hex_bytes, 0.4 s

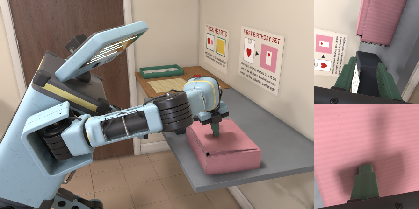R 215 568 1088, 20 96 18, 94 -24 23, 0. L 10 594 1222, 96 17 22, -16 99 -5, 35. Base. Camera 672, -1 37 93, 100 4 0

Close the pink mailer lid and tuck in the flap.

8047ED838800800800FFF4888308209AF80D804AD6800800800
